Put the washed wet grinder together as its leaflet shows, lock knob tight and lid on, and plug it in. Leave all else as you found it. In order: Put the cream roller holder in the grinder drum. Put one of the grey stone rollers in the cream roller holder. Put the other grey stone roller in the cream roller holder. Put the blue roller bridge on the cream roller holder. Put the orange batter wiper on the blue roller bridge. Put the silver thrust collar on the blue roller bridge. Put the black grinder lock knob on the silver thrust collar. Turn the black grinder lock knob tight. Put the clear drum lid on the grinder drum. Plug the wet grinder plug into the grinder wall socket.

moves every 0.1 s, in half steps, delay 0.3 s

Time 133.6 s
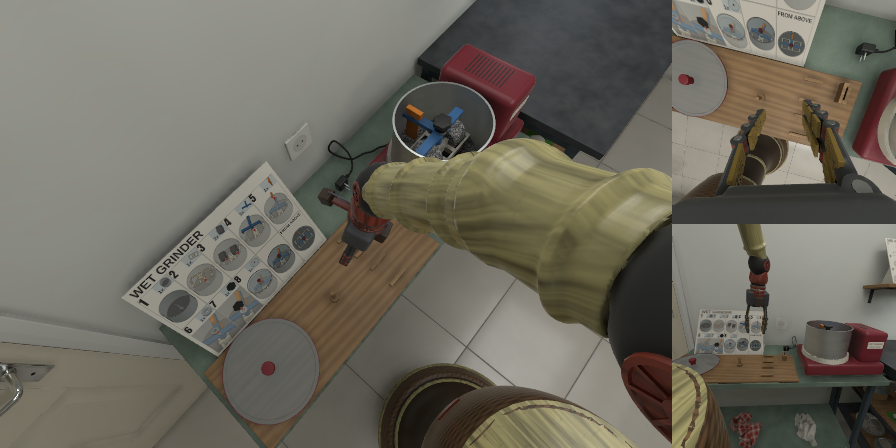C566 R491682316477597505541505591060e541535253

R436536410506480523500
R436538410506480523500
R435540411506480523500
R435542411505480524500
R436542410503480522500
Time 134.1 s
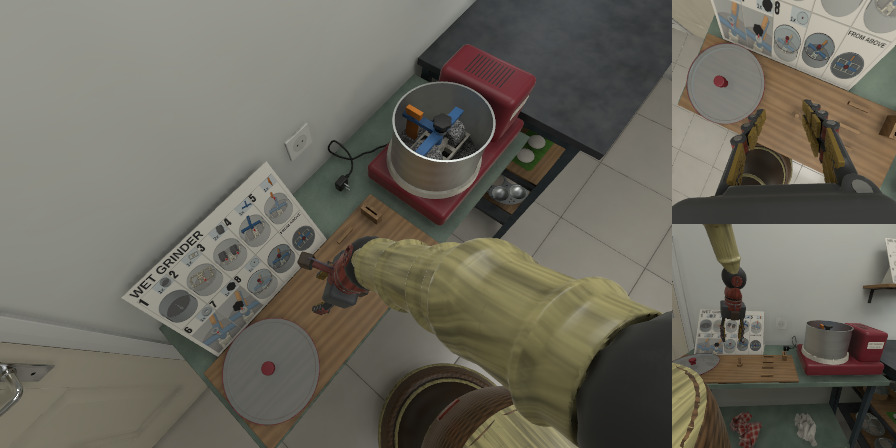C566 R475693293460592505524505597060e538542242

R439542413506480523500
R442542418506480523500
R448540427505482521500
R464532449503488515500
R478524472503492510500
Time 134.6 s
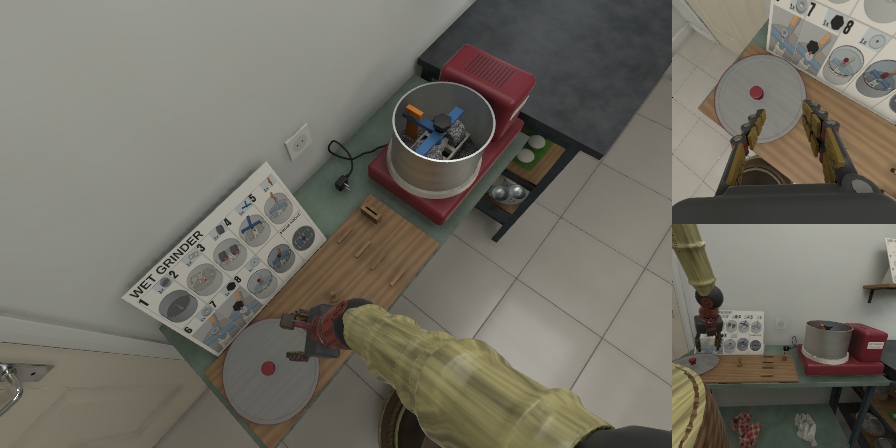C566 R460703273446584502509504600060e540560230

R490510490
R499500496
hold
hold
hold
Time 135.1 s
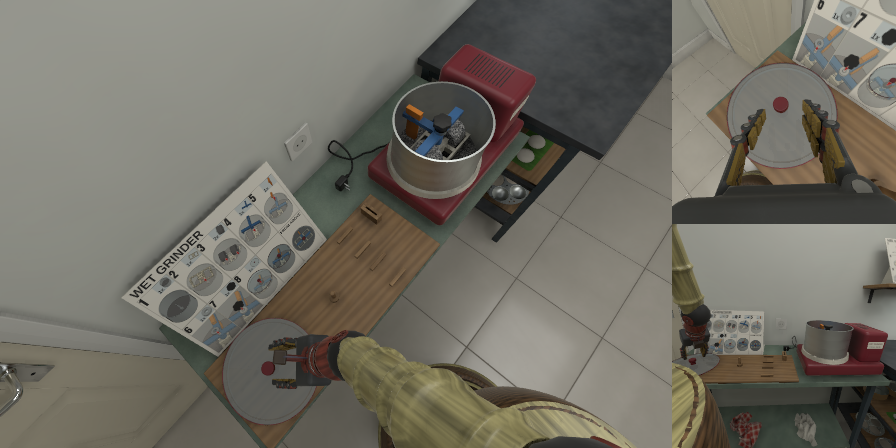C566 R449713259437577498497500600060e535568229

hold
hold
hold
R504496502
R505496504
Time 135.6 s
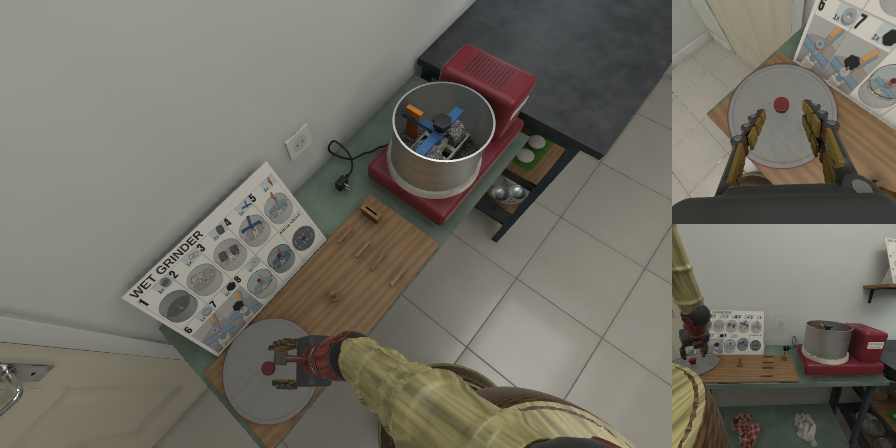C566 R449712259436577498497500600060e535568229

hold
R503498500
hold
hold
R497498495501500502490
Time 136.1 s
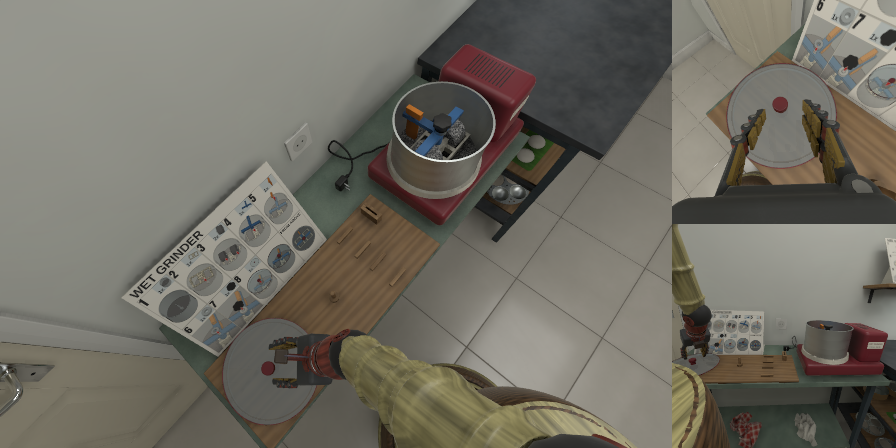C566 R449712260436577498497500600060e535568229

R489502491
R479514488
R471524491
R468530493
R473530497
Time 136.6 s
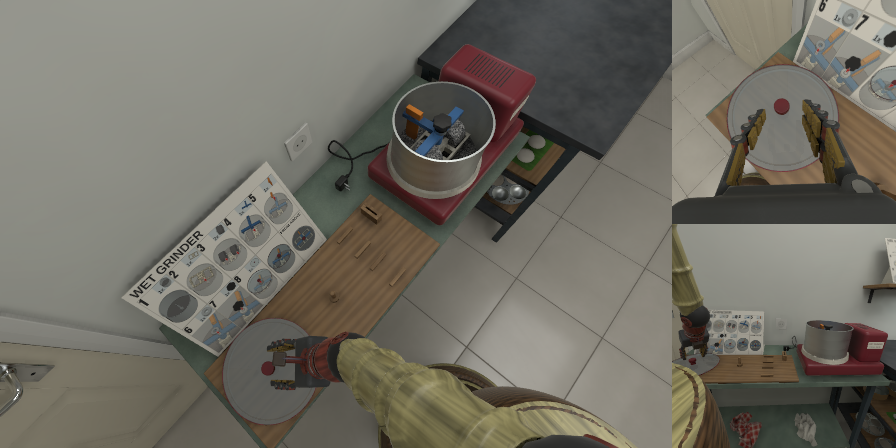C566 R448713259436576498497500600060e535569229

R482522498
R490514500
R494504499
R499500498500500500500
R502496499
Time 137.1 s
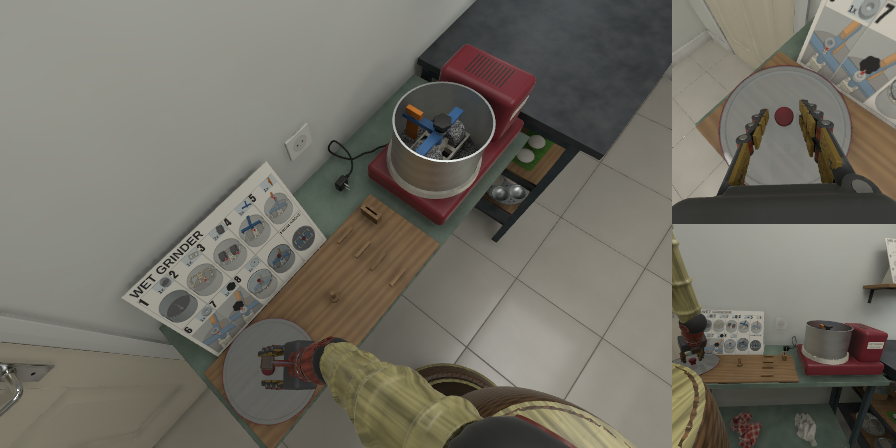C566 R441721257436577498497500600050e527575231

hold
hold
R503496500500500500461
hold
hold
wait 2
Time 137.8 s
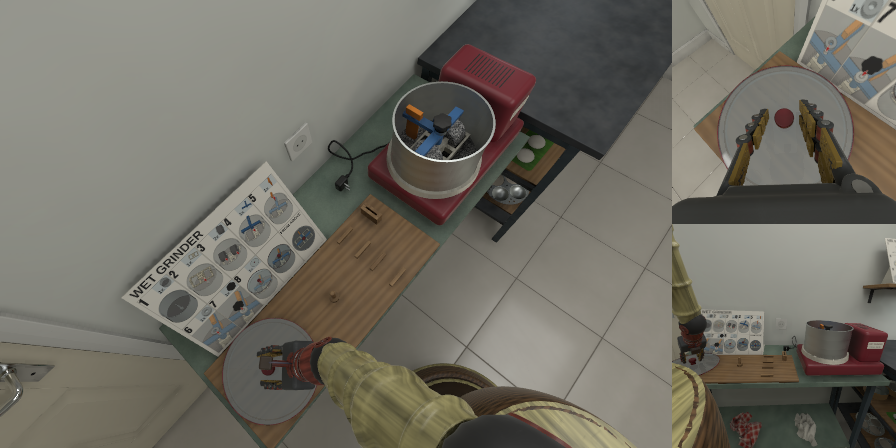C566 R440721257436577498497500600050e526576231

hold
hold
hold
hold
hold
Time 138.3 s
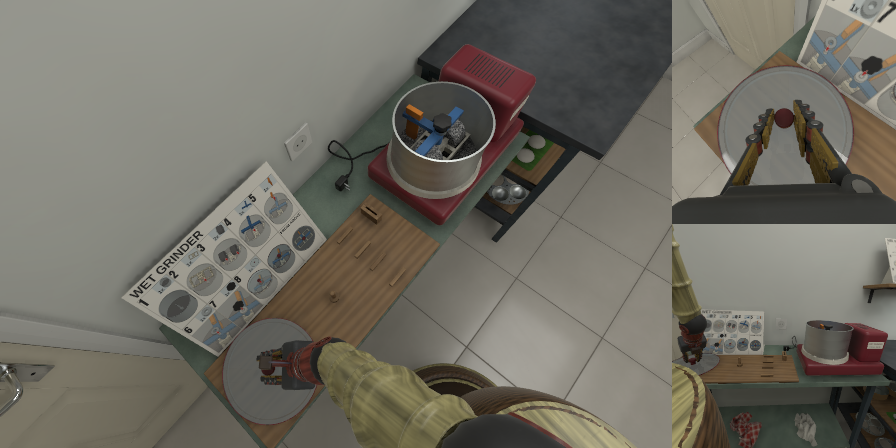C566 R440721258436577498497500600031e526576231

hold
hold
R504484499
R504468499
R506444505501502502500
R512428514500506500500
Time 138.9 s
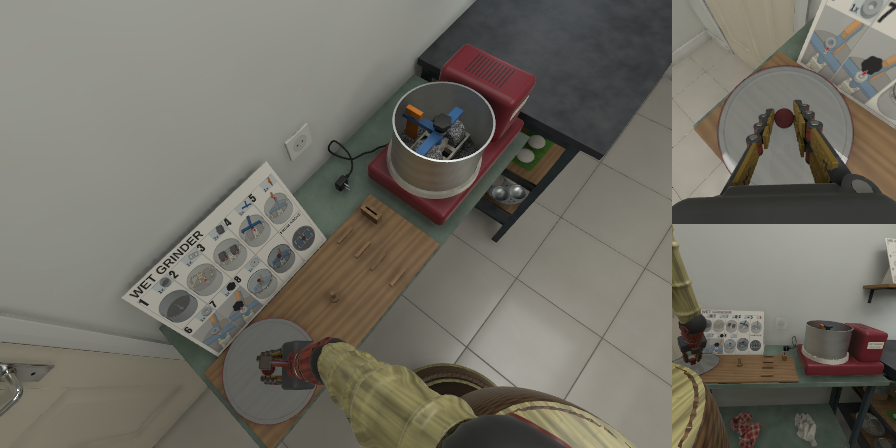C566 R440721257436577498497500600031e526576231

R529418534498512501500
R544418555498516501500
R555424571500518500500
R560430578500518500500
R563436578500518500500
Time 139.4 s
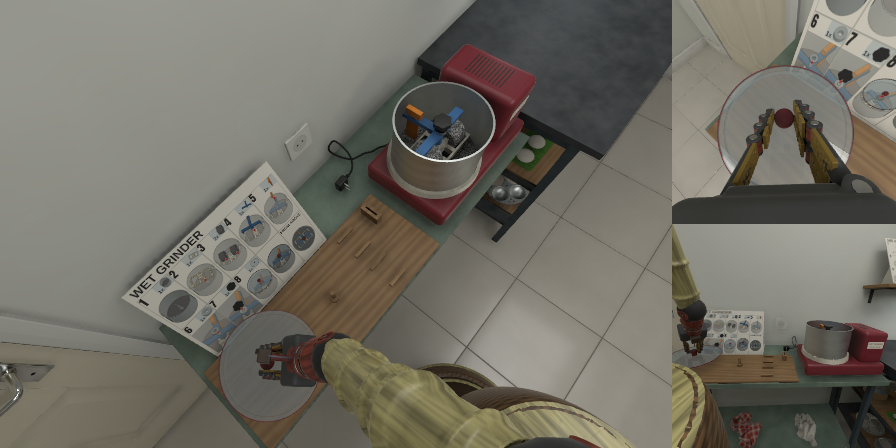C566 R443709260436577501501500600031e532566229

R565440581500518500500
R566444583502520499500
R567446585502520499500
R567446585500520500500
R568448586500518500500
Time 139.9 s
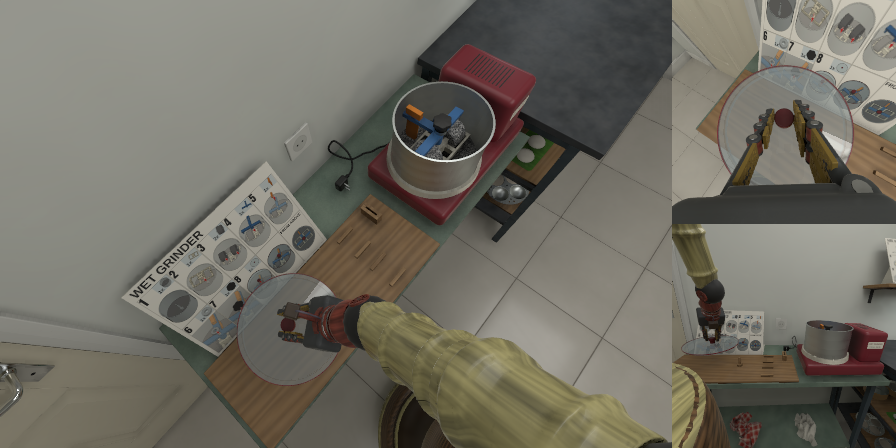C566 R457692279436576510516500599031e542552230

R570452588500520500500
R570454588502520499500
R570454588502520499500
R570454588502520499500
R571456587500520500500
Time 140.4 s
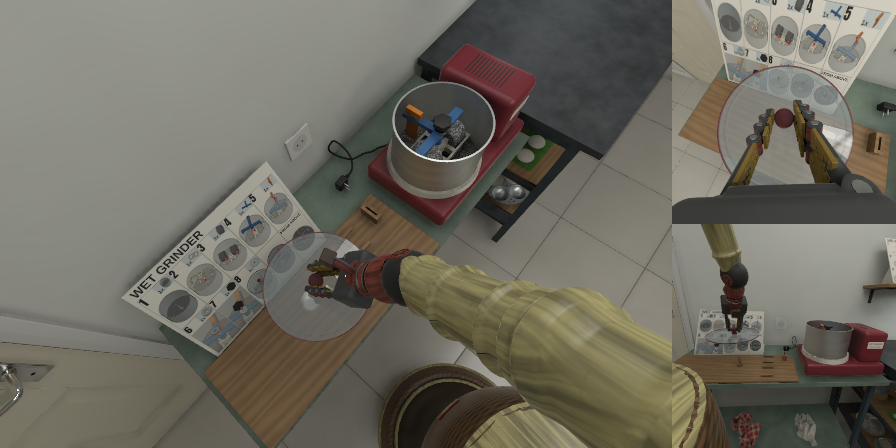C566 R476679302439576521534500594031e549542233

R572458588500520500500
R572460588500518500500
R571460590502520499500
R571460590502520499500
R571462590502520499500
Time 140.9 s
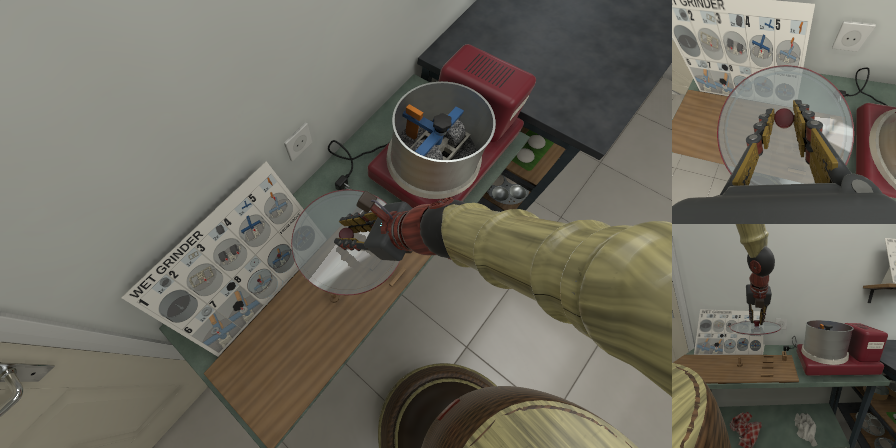C566 R493669324443576531549500587031e555536238

R572464588500520500500
R572466588500520500500
R572466588502520499500
R571468590502520499500
R572470588502520499500
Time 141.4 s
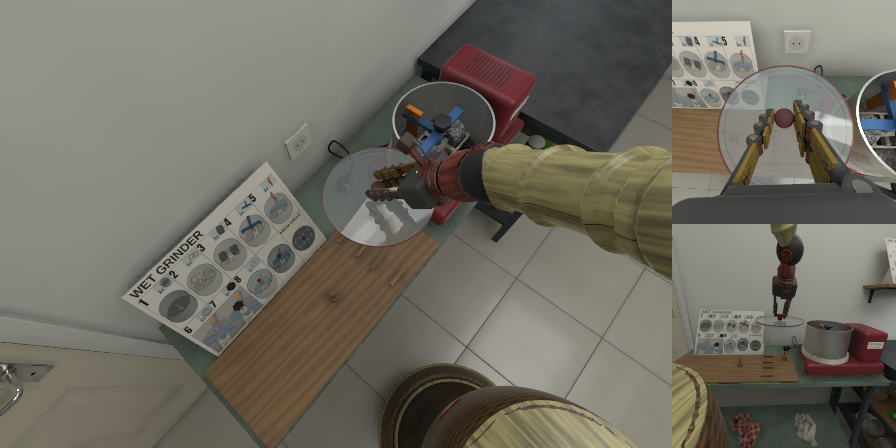C566 R511661346449577539562501578031e559532245

R572472588502518499500
R572476588502518499500
R571478590503520500500
R572484588503520500500
R570490585502520499500
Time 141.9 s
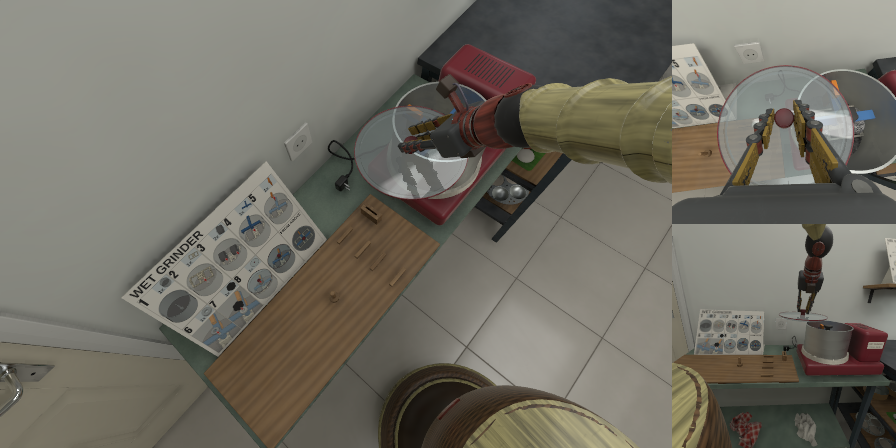C566 R529654369457577547573500568031e564532255

R565504579502518499500
R557516570502516499500
R536524543503512500500
R518522519503508500500
R504514499502504499500
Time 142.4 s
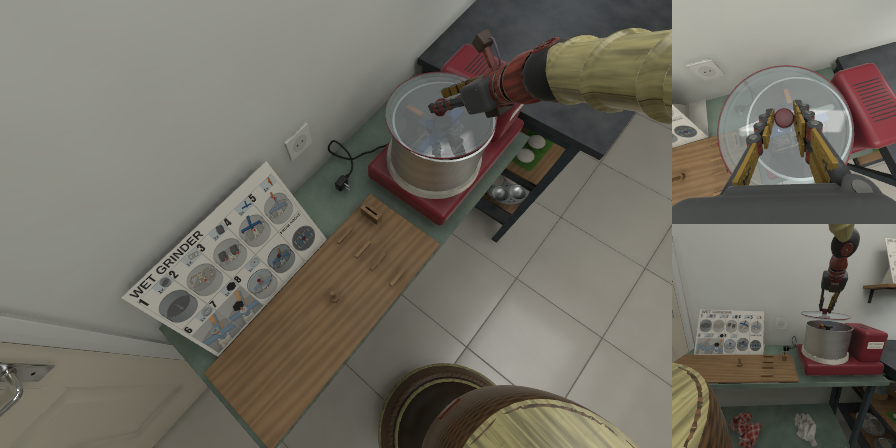C566 R547654391465577553583500555031e569536268

R499500496502502499500
hold
hold
hold
hold
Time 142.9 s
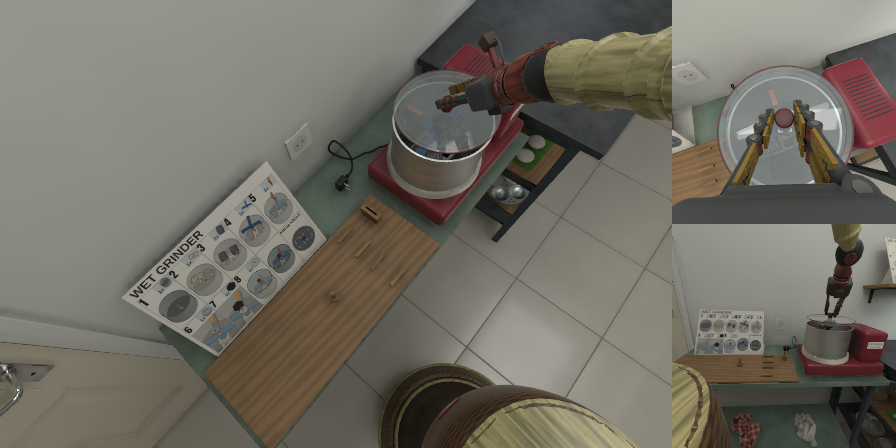C566 R551658395468577555586500551031e570541273

hold
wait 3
R498496494
hold
R498494494
hold
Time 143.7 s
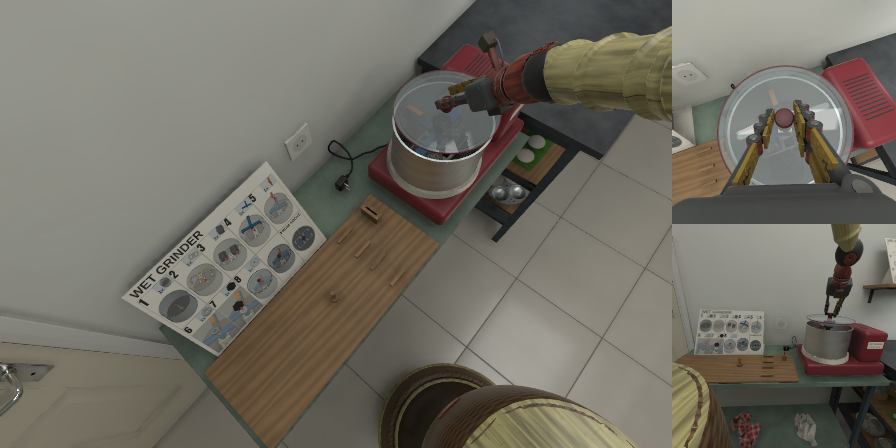C566 R551658395467577555586500551031e570541273

hold
hold
R500504497
R499512496500500497500
R499520496
R499518498500500497500
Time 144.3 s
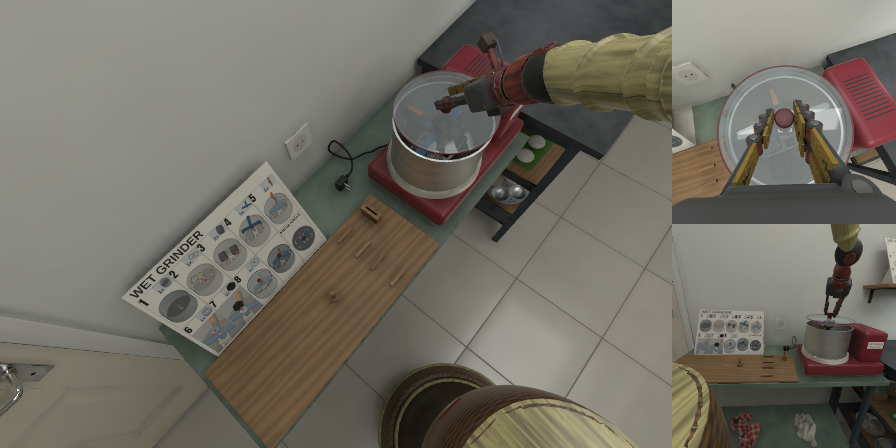C566 R550658395467577555586500551031e570541273

R500518497
R499516496
R499516496
R499510496
R500504497
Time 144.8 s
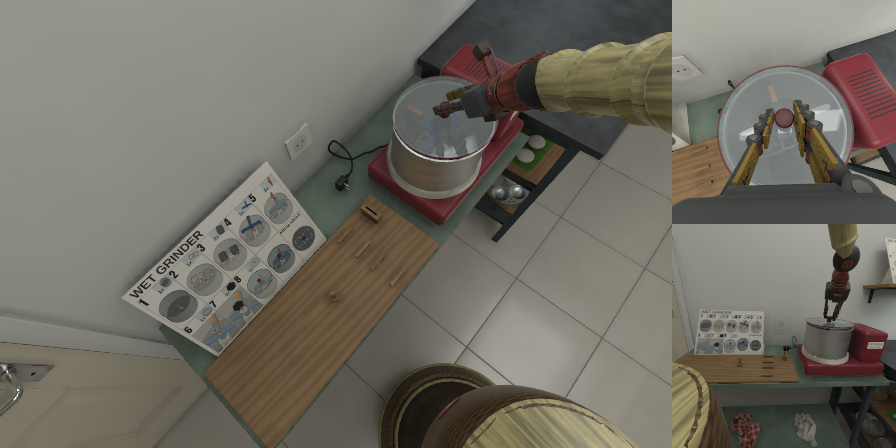C566 R550663395469577555586498551031e569543275

hold
hold
hold
R500498497502500496533
hold
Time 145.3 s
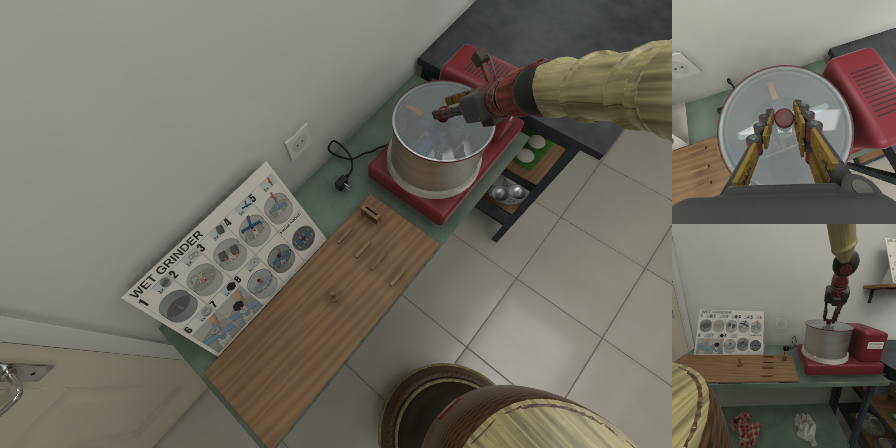C566 R550666395468577555586500551031e570545276

hold
hold
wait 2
R499494496502500499500
hold
hold
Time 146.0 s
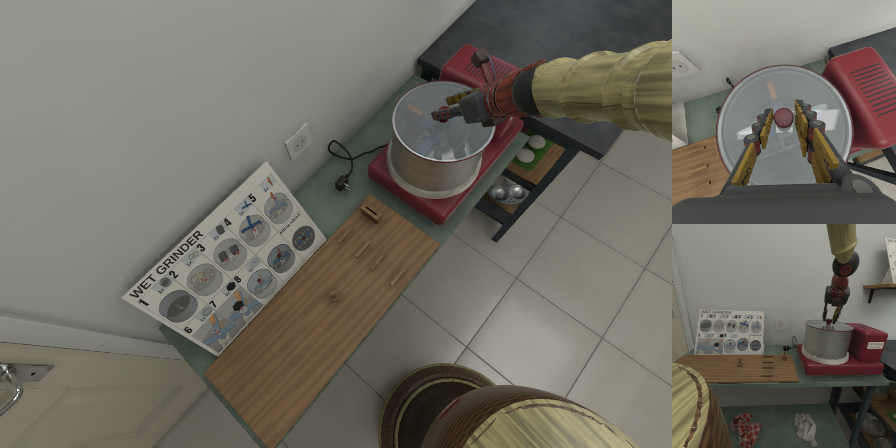C566 R550667395469577555586499551039e570545276

hold
R499496496
R503486490
R507472485
R513454476
R511444470
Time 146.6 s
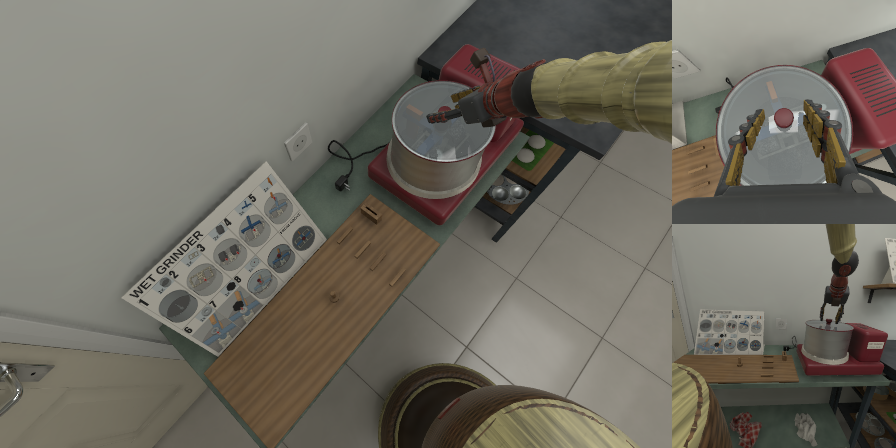C566 R550667395469577555586498551064e569545276

R485438472495498496500
R449444477490494493500
R411456485486492490500
R391470491485490489500
R381484494484490487500
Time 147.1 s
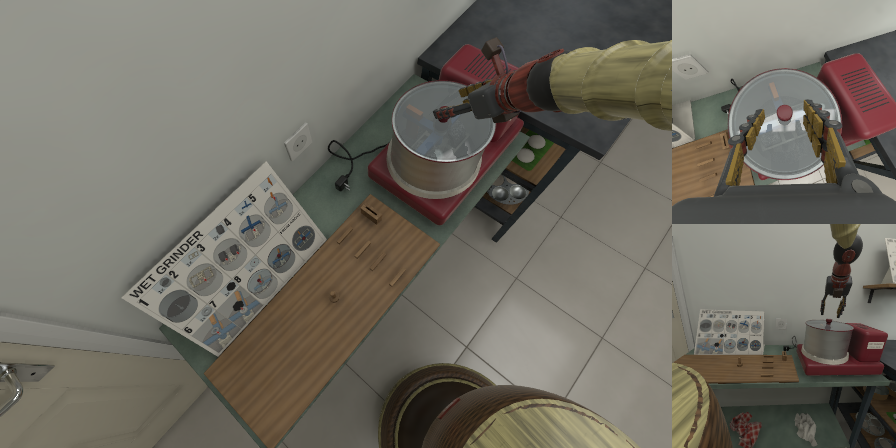C566 R551656390469578555586498551064e570537269

R382496495484490487500
R385512493484492487500
R389524495485492489500
R394542496485492489500
R400556497485490489500
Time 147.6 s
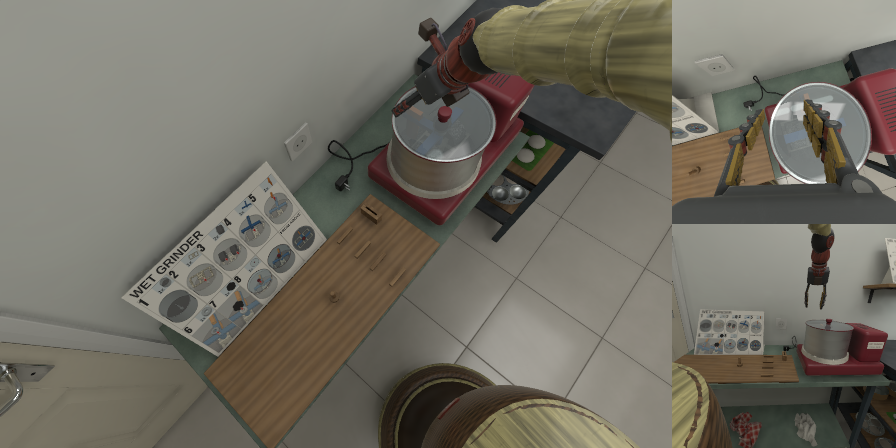C566 R526651388474587542581496558064e557534271

R412572496486490488500
R422584497487492489500
R436594496486492490500
R446598497486492490500
R459604497485490489500
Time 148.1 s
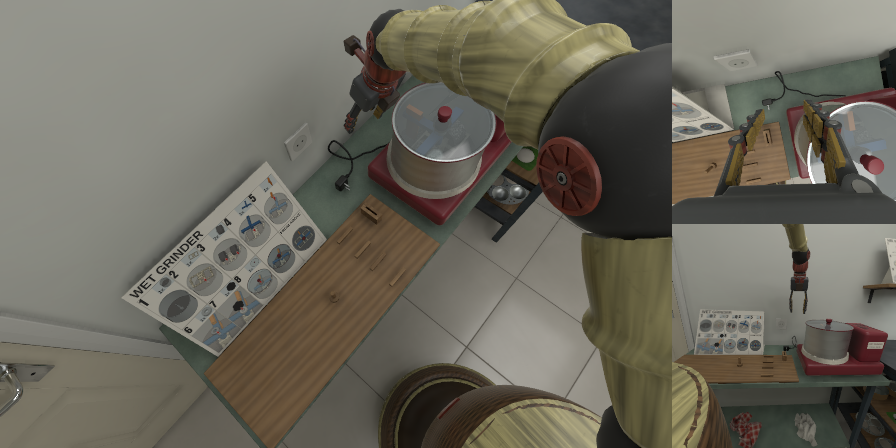C566 R500663388482595527576496564064e542546281

R466608497486492488500
R475612496486492488500
R479610495487492489500
R489604495487492489500
R495594496489492491500
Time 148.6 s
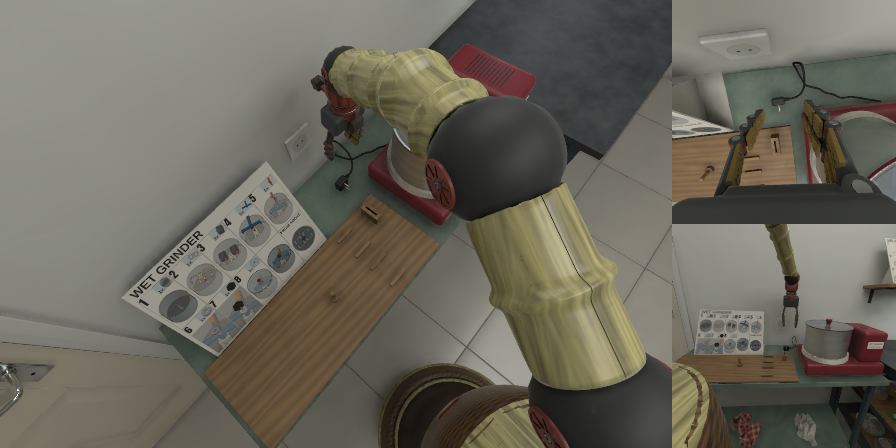C566 R487689389491599513571498570064e529569294

R498570497491494494500
R499544496495496496500
R500516497
hold
hold
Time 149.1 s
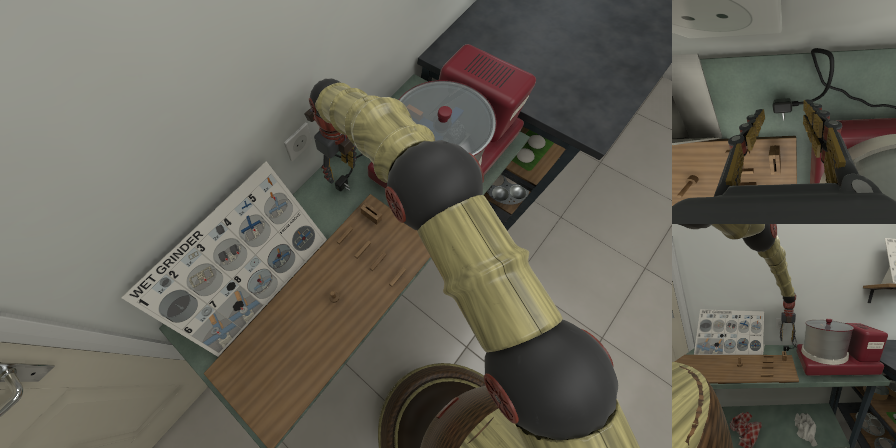C566 R484713388499600501567500575064e522595302

hold
hold
R499506496500496500486
R499518491500490500500
R499538488500490500500
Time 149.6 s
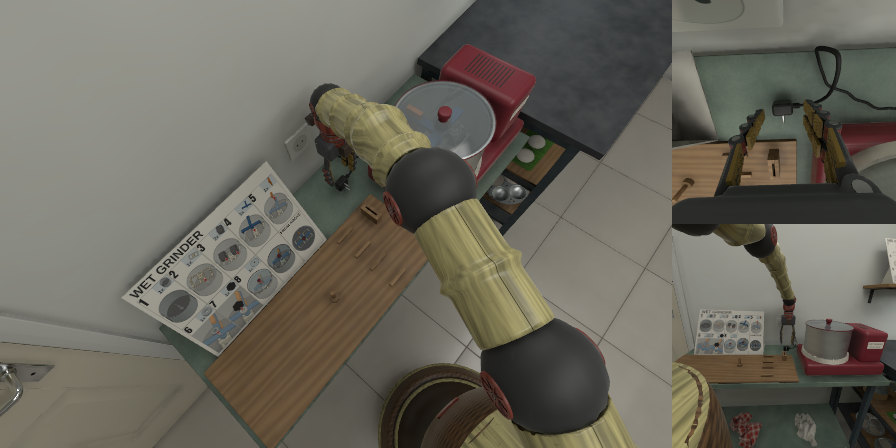C566 R484717388500600500566500575064e522598303

R500546490501492502500
R503542493
R500528497503498500500
R500510497
hold
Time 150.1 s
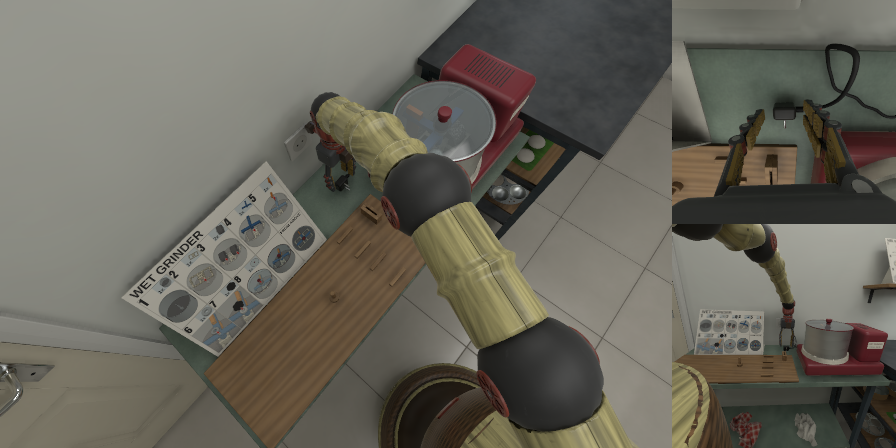C566 R483724387500600499561500579062e521602303

R500496497500500500500
hold
hold
R500496497500500500487
hold
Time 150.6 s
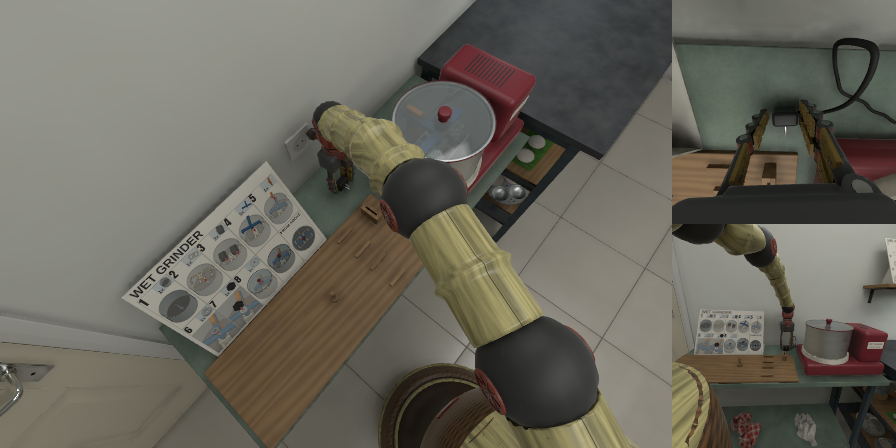C566 R483729387500600500561500580050e521604304

hold
hold
hold
hold
hold
hold
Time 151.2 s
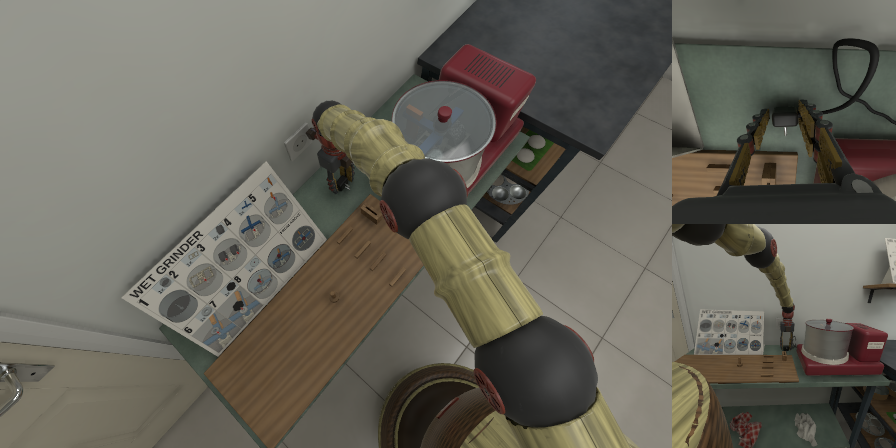C566 R483729387500600500560500580045e521605304

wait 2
R502484496
R500470497501500502500
R499458498506500508500
R499458498512500514500
R497458500518500522500
R494458502522502528500
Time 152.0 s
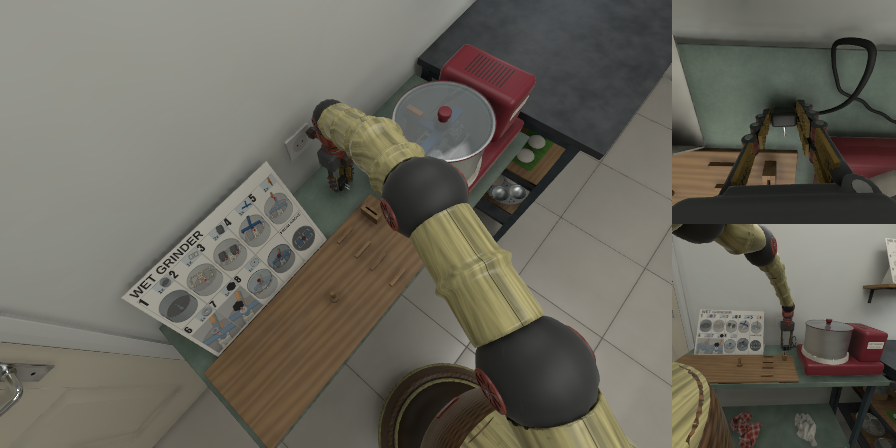C566 R483727387500600500561500580040e521603303

R494458502525502531500
R494460502525502531500
R493460505525500531500
R493462505524500530500
R495464506524502530500
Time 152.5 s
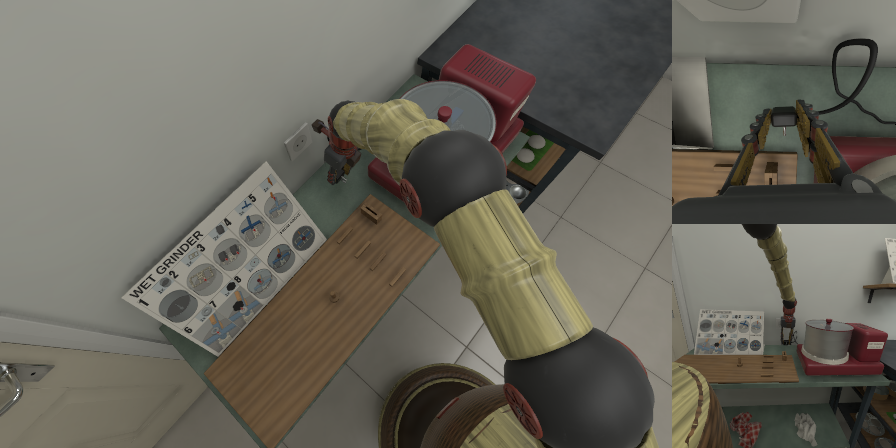C566 R482717388481597516561499579040e527584299

R493464505522502528500
R493464505522500528500
R492462503525500531500
R492462503526500533500
R491460504526500533500
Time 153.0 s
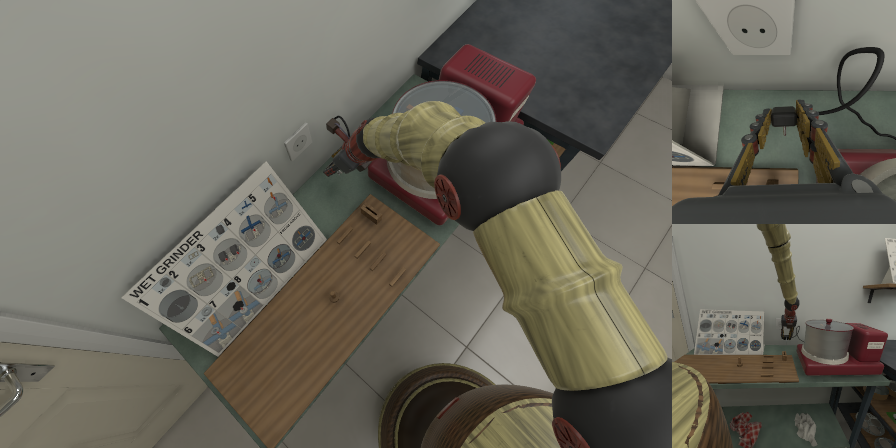C566 R480709389458584535562499578040e535577294

R490458507528500532500
R489460505528502532500
R488460504526502533500
R489458505526500533500
R489458505528500532500e506548498
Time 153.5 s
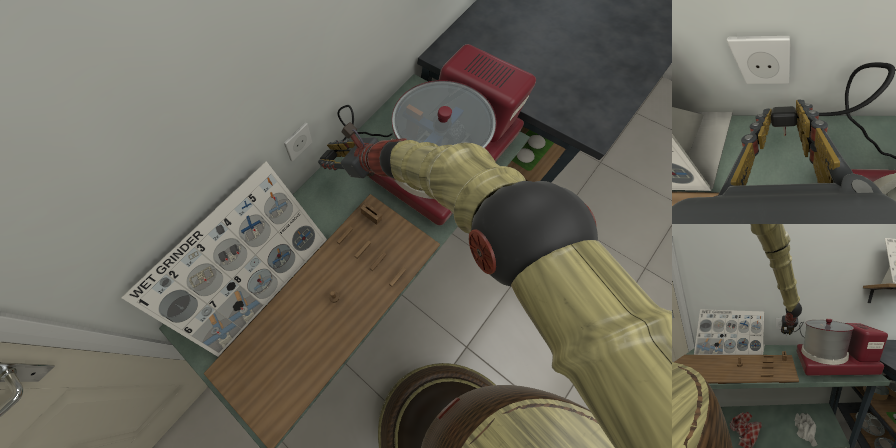C566 R478700391439561551563498578040e543586282

R491458504528502532500
R491460504526502533500
R491458504527500535500
R489458505529500534500
R488460504528500532500
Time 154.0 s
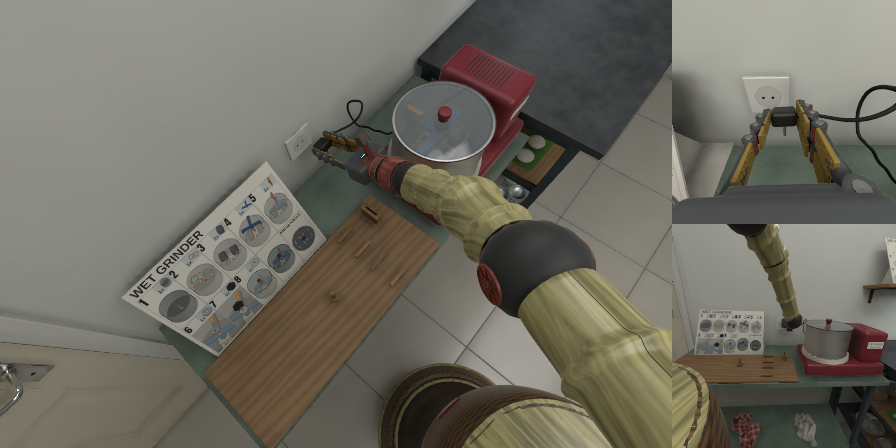C566 R476691393427530562565498576040e547597277

R488460504528500532500
R490458503528500532500
R490462503525500531500
R488464504524500530500
R490474503519500523500
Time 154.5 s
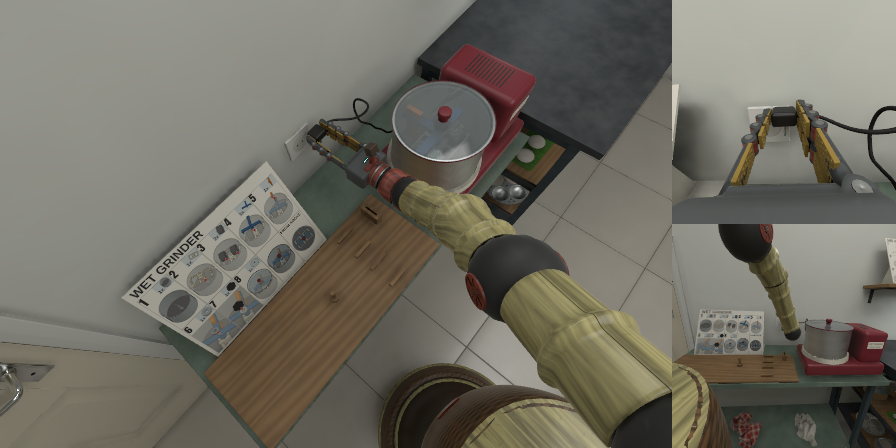C566 R474682395424495565565499576040e546610278

R492490499514502517500
hold
hold
R500492497503500500500
hold
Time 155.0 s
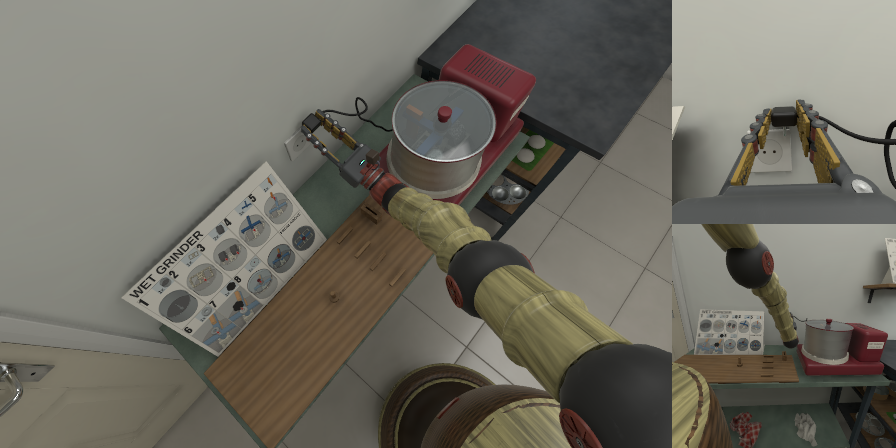C566 R472676396428469563566500575040e543624281

hold
hold
hold
hold
R498494497
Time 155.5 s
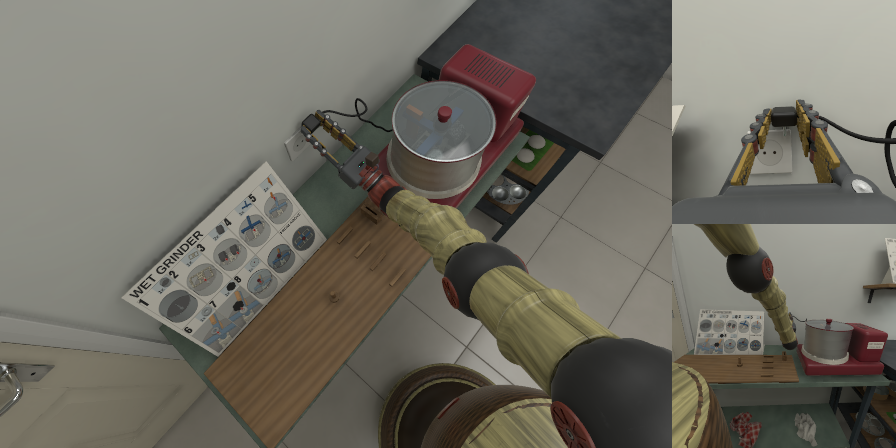C566 R472676396430466562566500575040e543625282

R495492493500498500500
R492492496
R492492499
R491494501
R492494503
R491494504
R491494504e492510516
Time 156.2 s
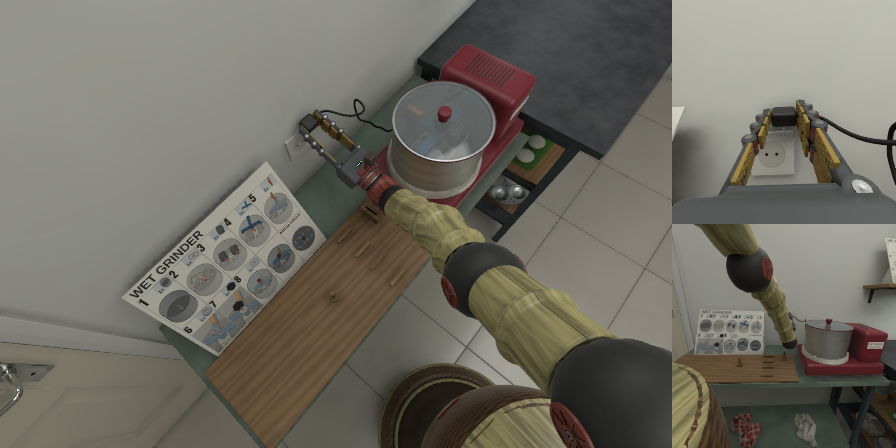C566 R470676396429466562566500575040e542625282

R491496504e491506519
R492496503e489504520
R492494503e492506516
R499494496e498510501
hold
